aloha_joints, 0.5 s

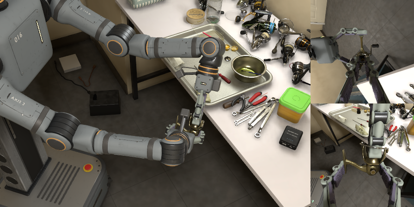R joints 49 -5 49 51 -92 100, 641 15 86, 0 81 -58, 100 -1 -2, 80. L joints 62 -5 44 34 -101 -170, 665 40 131, -1 -58 -81, 3 81 -58, 12. Torso joints 602. Camera 792 -751 1037, -22 65 -73, 95 31 -1
[1.079, -0.081, 0.765, 0.591, -1.766, -2.959, 0.12, 0.861, -0.086, 0.852, 0.894, -1.605, 1.737, 0.76, 0.602]

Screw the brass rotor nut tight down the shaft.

[1.077, -0.077, 0.779, 0.594, -1.773, -2.949, 0.08, 0.860, -0.086, 0.856, 0.896, -1.605, 1.736, 0.70, 0.602]
